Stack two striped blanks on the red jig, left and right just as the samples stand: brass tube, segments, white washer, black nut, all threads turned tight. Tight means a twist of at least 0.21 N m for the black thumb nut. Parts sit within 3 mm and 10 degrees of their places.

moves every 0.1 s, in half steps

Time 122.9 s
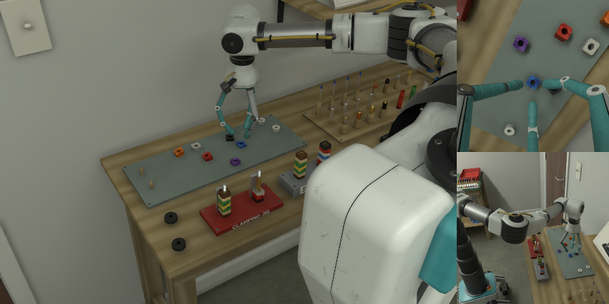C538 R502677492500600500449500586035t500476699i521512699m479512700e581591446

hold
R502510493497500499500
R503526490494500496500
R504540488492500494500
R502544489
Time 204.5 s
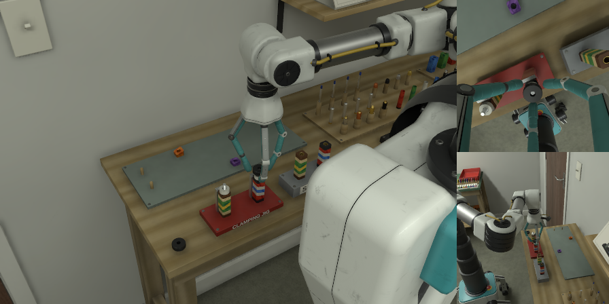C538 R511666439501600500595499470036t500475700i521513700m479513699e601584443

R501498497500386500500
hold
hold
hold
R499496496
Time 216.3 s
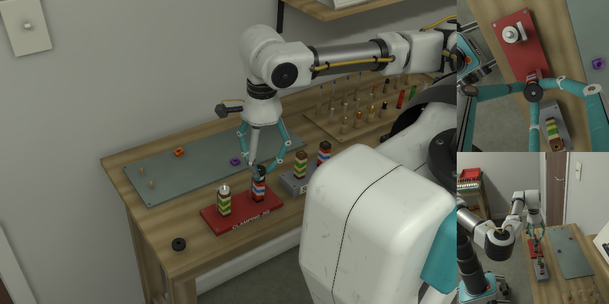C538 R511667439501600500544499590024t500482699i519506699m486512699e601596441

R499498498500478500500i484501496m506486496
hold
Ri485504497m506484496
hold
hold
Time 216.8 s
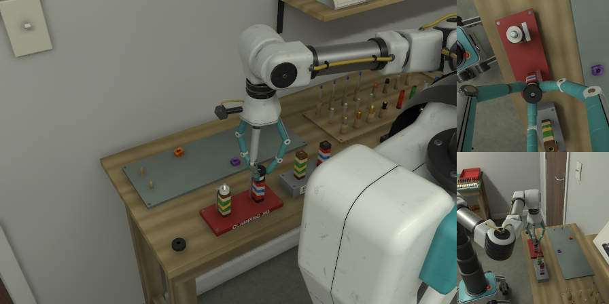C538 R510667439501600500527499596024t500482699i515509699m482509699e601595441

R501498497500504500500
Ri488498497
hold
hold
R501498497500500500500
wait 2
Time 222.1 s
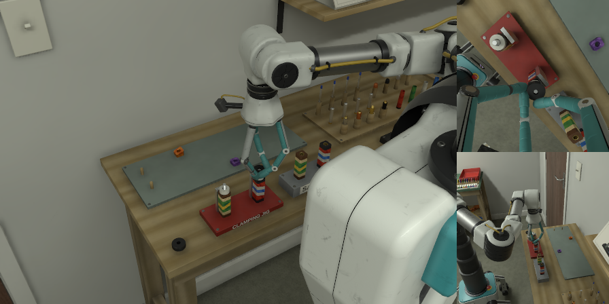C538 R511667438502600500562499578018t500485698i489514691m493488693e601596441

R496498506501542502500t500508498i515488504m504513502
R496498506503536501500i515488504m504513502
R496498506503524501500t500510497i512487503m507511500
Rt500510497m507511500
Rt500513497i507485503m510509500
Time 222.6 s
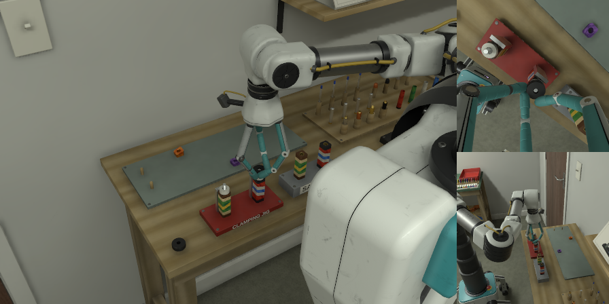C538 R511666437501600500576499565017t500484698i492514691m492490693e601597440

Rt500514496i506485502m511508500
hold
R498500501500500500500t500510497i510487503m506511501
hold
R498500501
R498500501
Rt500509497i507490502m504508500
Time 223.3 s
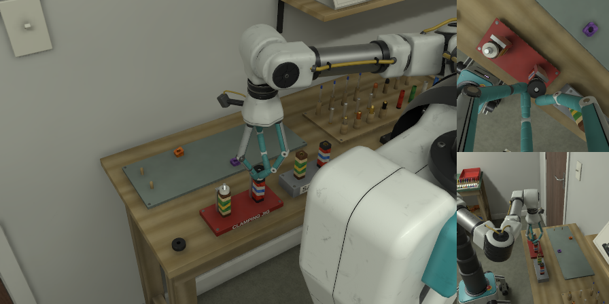C538 R511666437502600500576499565015t500485699i493515693m493491695e601597440

Rt500506498i510492503m501510501
Rt500498500i517496505m493514504
Rt500491501i525500506m486518505
Rt500491501i527501507m488517504
Rt500493500i532504507m492509501
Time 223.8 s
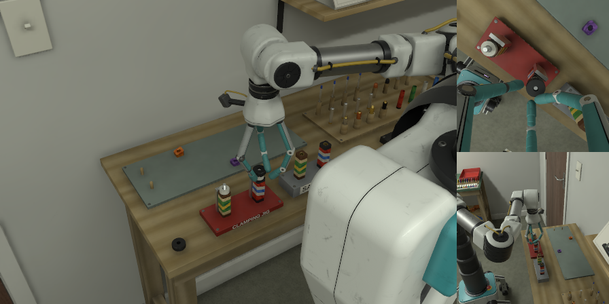C538 R512666437502600500576499565027t500476700i495513693m479510699e602597440

Rt500498500i536505508m498504500
Ri540505508
Ri544505509
Ri548506509
R490500508501496502500i552506508
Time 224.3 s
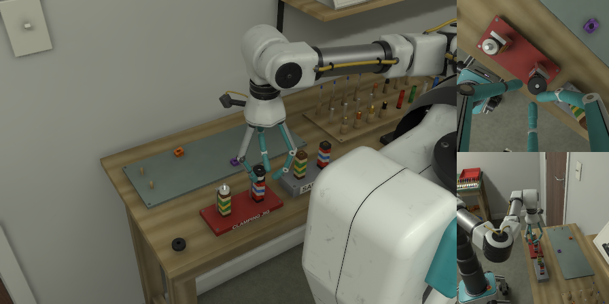C538 R513666436502600500576498564029t500475700i500514694m478513699e602597440

R487502511501464502500i555506508
R484502516499420503500i559506507
R484504514498382501500i555501505
R494500502497364499500i485496499
R501496496500358500500i467494499e505484502
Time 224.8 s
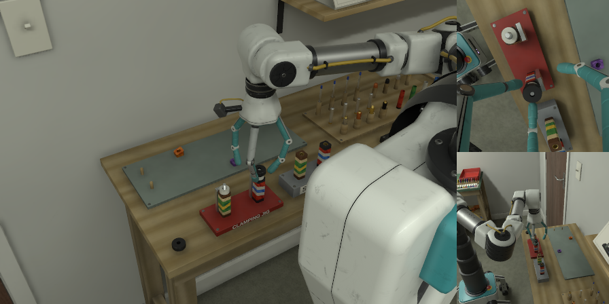C538 R511667439502600500525499597052t500475700i544516702m478513699e601596441

R501498496498360501500i469495498
R499498498500392500500i485497498
R501498496500434500500
hold
hold
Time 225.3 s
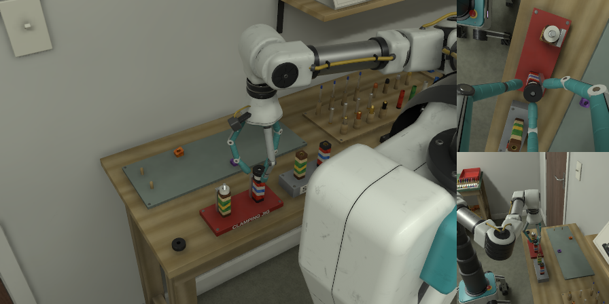C538 R511667439501600501469499595037t500475700i522512699m478513699e601594441

hold
R499498498
hold
Rt500505500i497498500m503498500
Ri492495500m508495500
Rt500505500i496498500m504498500
Rt500505500i496498500m504498500
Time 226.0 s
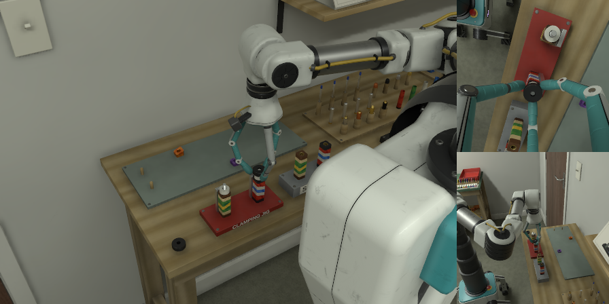C538 R511667439501600501468499595027t500481700i518510700m483510700e601594441

Rt500507498i491495497m509495497
Rt500516494i479488492m521488492
Rt500524490i469482485m531482485
hold
R499498498500506500500
R499496498500518500500i469484486m529482486
R499496498500530500500
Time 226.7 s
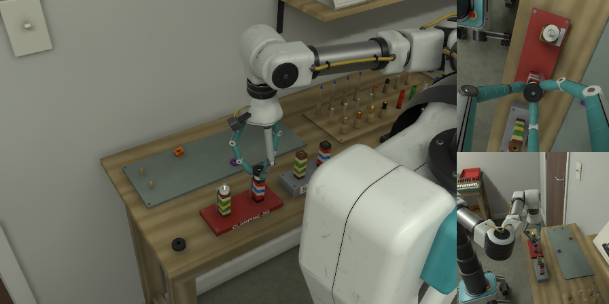C538 R511667439501600501473500596023t500483698i517508699m485510699e601595441

R499496498500540500500
R499496498500544500500
R499496498500544500500i468487486m527479487
R497496499500542500500i466489486m525478487
R499496498502534499500i465490486m524476487
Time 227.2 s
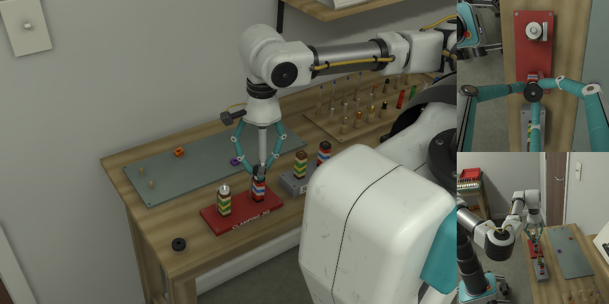C538 R511667439501600500501500600023t500483698i518505699m487513699e601596441

R499496498502524499500i465492486m524474487
R499496498502518499500e506494500
R499496498500516500500i464495486m522472486
R501496497500516500500
R501498497500516500500i464497486m522470486
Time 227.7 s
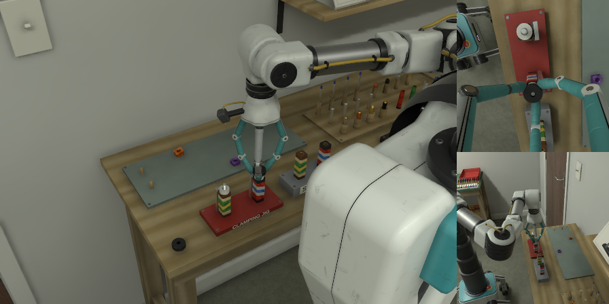C538 R510667439501600500513500599023t500483698i517504699m487513699e601595441

R501498497500516500500
R501496497500516500500i463498486m521469486
R501496497500516500500
R501496497500516500500i463499486m521468486
R503498497500516500500
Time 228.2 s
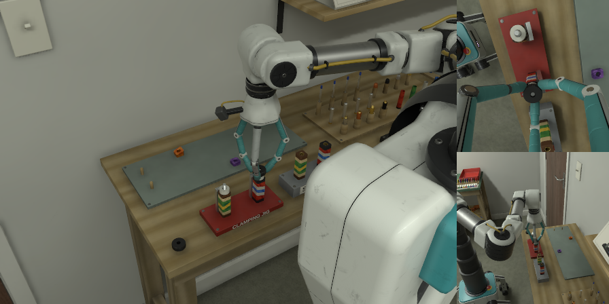C538 R510667439501600500523500597023t500483698i516506699m485512699e601596441

R503498497502516499500t501522492i463499486m521467485
R503498497502516499500
R504496499502516499500t501521493m529479485
R508496504502518499500t501518494i466492486m524504494
R512498504500518500500t501515495m519509496
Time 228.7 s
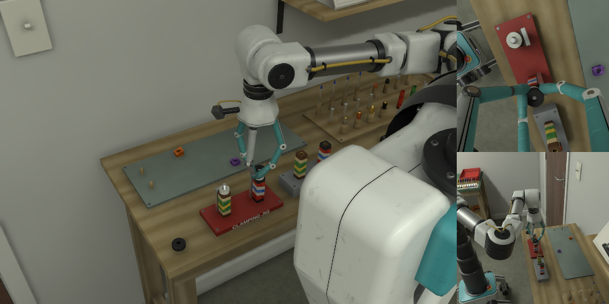C538 R509667438501600500533499595016t500489697i512511698m492486692e601596441

R513498506500518500500t501512496i471492488m518509497
R513498506499520498500t501510496i473493489m515509497
R513498506501528497500t500511496i476492491m513510499
R513498506501536497500t500510496i477493491m512511499
R512498504501542497500i477494491
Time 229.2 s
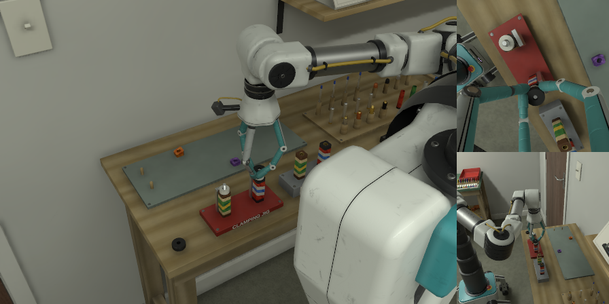C538 R509667438500600500548500588016t500488697i515508699m492487692e601597440

R512498504501546497500t500510496i477495491m512511499
R510498505501546497500t500509497i473497490m513510498
R510498505502546499500t500512496i472496490m515508498
R512498504502546499500t500511496i469499489m517506496e504494501
R512498504501542497500t500510496i470501489e504496501
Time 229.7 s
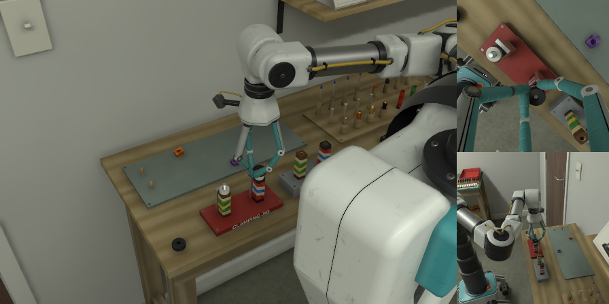C538 R509667438500600500572500569014t500489697i515505699m493488692e601597440

Ri479492492m511509499
R514500504501516497500t500508497i480492492m510510499
R513500502i480494492
Rt500508497i481499494m509511500
Rm509511500
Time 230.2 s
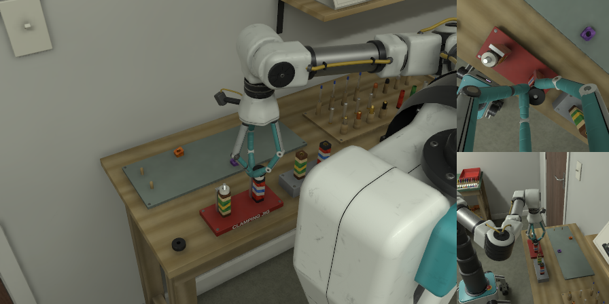C538 R509667438500600500578500562014t500488697i515501698m493488692e601597440

R501498497500500500500i481499493m510510500
hold
Rt500512497i478497493m513508499
hold
Ri479496493
Rt500511496i479495493m515506498
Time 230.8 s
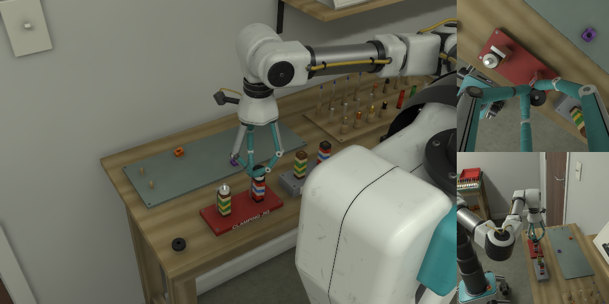C538 R508666438500600500578501562009t500491697i513501698m492491694e601597440

Rm515505498
R501498497500500500500i479496493
Rm514506497
Ri479496493
Rm515505497
hold
Rt500507497i484497494m512504497
Rt500502499i494499498m504503499
Rt500498500i501500500m498502500
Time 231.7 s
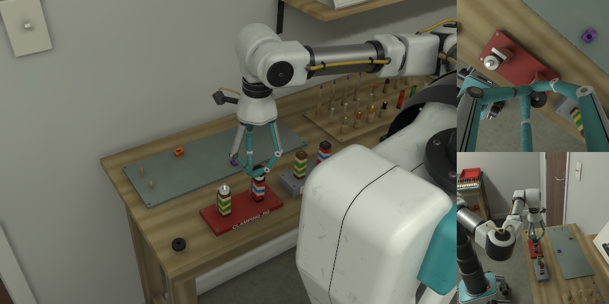C538 R508666438499600500579501562008t500492697i510500698m491491694e600598441

Rt500497500i501501500m497503500
Rt500497500i501502500m497504501
Rt500497500i501503500m497505501
Rt500495500i503505500m494508502
Rt500488501i509511501m486516505
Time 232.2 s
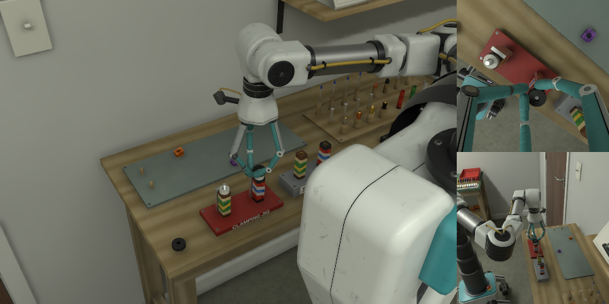C538 R508666438499600500579501562017t500485697i515503698m487492693e600598441

Rt500489502i510513502m485522507
Ri508510501m487523506
Ri502503501m496516503
Rt500499501i499499500m503502500
R499498496500496500500i498498500m505496499
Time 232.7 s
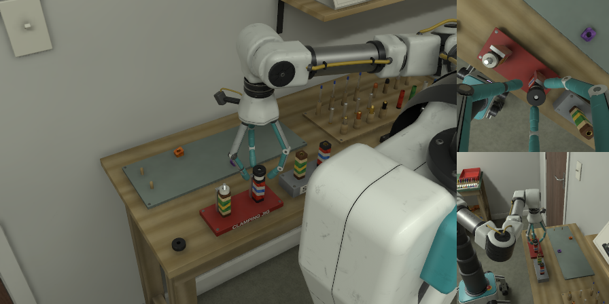C538 R508666438500600499578501562042t500475699i523513700m475517700e600598441

R506498498501464497500m505494499
R513500502501420497500
R515500501501382497500
R511498500501364497500
R506498498499356498500e508480504
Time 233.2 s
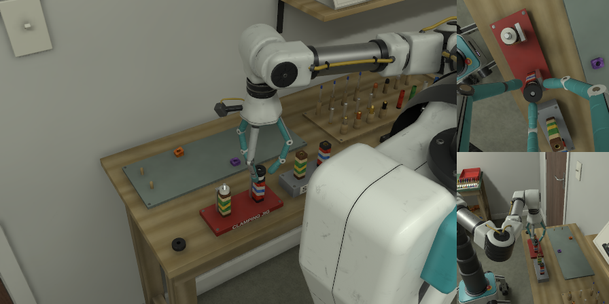C538 R511667439501600500528499596038t500475700i522512699m478513700e601596441

R501498497499358498500
R499498496500390500500
R499498496500434500500
hold
hold
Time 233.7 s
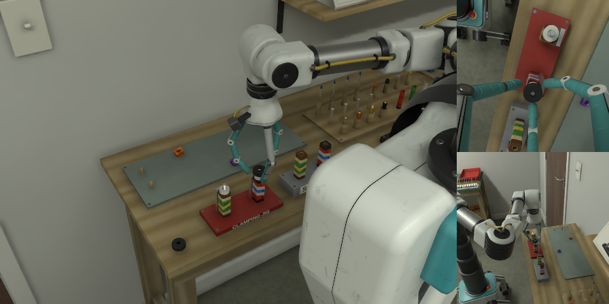C538 R511667439501600501470499595038t500475700i522512699m478513700e601594441

hold
hold
Rt500505500i496498500m504498500
R501496497i491495500m505497500
Rt500505500i496498500
Rt500505500m505497500
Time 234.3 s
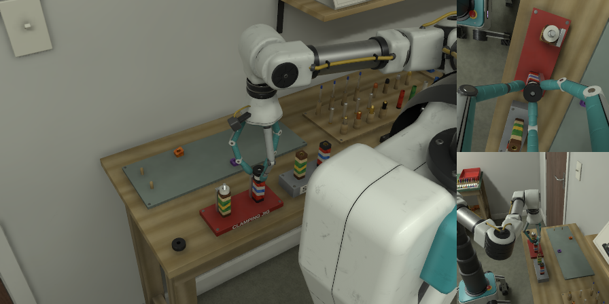C538 R511667439501600501470500595027t500480700i518510700m483510700e601594441

Rt500503499i496498499m503498499
Rt500511496i483490494m514492495
Rt500517493i474485489m522487490
Ri476486490
R501496497500504500500t500517494i476485490m523488491
R501496497500516500500t500519493i473483488m526487489
R501496497500530500500t500522492i470481486m529485487
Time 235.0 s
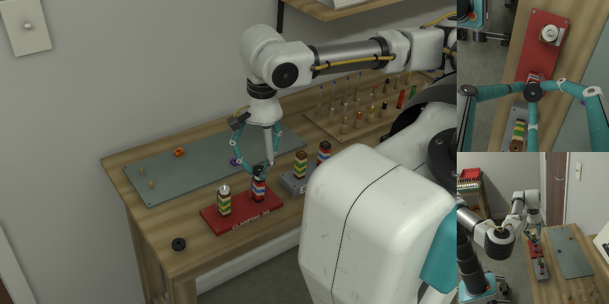C538 R511667439501600501474500597023t500482698i516509699m485509699e601594441

R501496497500538500500t500523492i468481485m530484486
R499496498500542500500t500517494i474485489m523487490
R499496498500544500500t500515495i476488491m519487492
R499496496500544500500t500516495i473489490m519485492
R499496496502544499500t500519494i469489488m521482490
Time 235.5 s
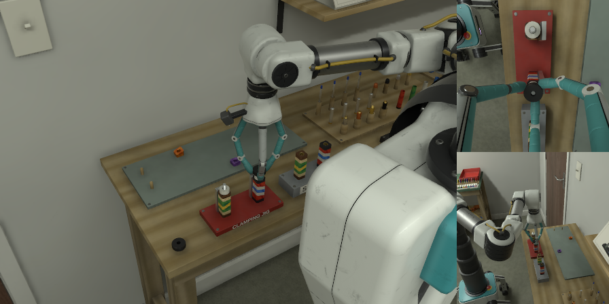C538 R511667439501600500503500600023t500482698i518505699m488512699e602595441

R499496496502544499500t500521492i465489485m523479488
R499496498502544499500t500523492i463489485m523477487
R499496498500542500500i462491485m522475487
R499496498500534500500i462493485m521473487
R497496499501526502500i461495485m519472487
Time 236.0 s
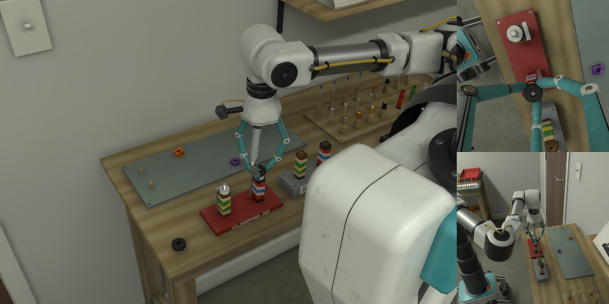C538 R510667439501600500529500596022t500483698i517502699m489515698e601596441

R501496497500520500500t501522492i462497485m520470487
R503496497500516500500t501522492i463499486m520468486
R503496497500516500500
R503496497502516499500t501522492i462501486m519465486
R503496497502516499500t501522492i462503486m518464486e506492500
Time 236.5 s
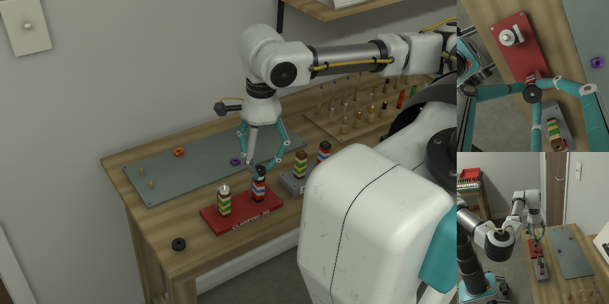C538 R510667439501600500540499592022t500483698i516502698m488515699e601597440

R505496496502516499500t501522492i462504486m518463485
R505496496500516500500
R501498496500498500500t501523492i462505486m518462485
hold
hold
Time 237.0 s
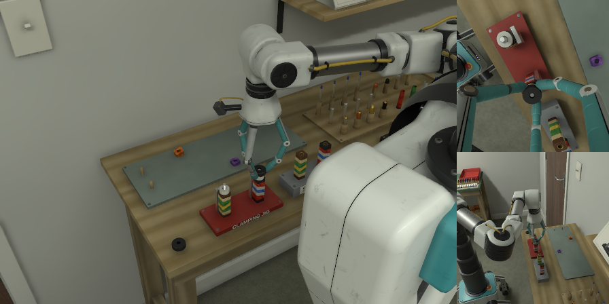C538 R510667439500600501542499591022t500483698i514503698m487515699e601596441

hold
Rt501522492
Rt501516495i474501491m515473490
R503496497t500505499i492501498m504492498
Rt500499500i501500500m499500500
Rt500499500i501501500m499500500
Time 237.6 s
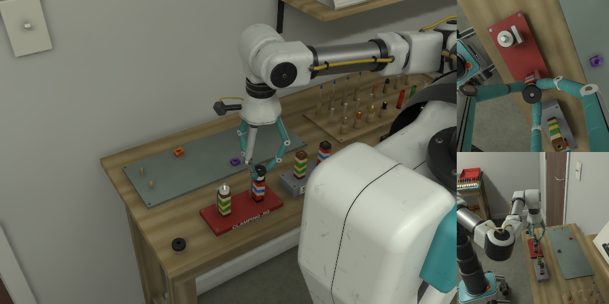C538 R510667439500600501541499591026t500481699i517503699m486516699e601596441

Rt500499500i500502500m498500500
Rt500498500i500502500m497500500
Rt500494500i505507500m494501500
Rt500492500i508510500m493500500
Rt500495500i506508500m494499500
hold
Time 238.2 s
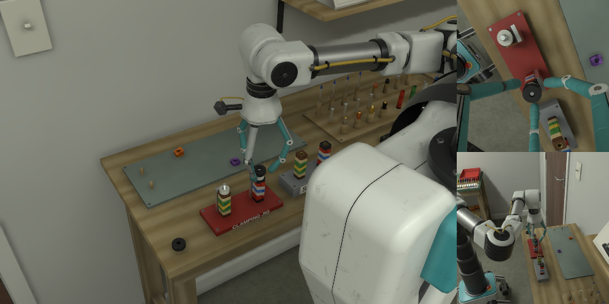C538 R510667439501600501542499591042t500472699i525513699m478516699e601596441

Rt500500501i500501500m498499500
hold
R499496496m499499500
R499490496
R498482494
R495464491500494500500
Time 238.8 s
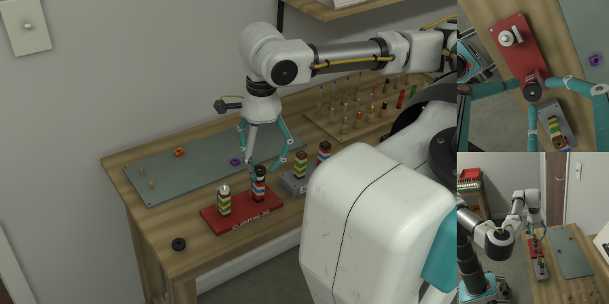C538 R510665439501600501542499591043t500472700i525514699m476514699e601596441

R485452486500484500500
R464458470500454500500
R443474454500426500500
R426490441500406500500
R418496438500398500500
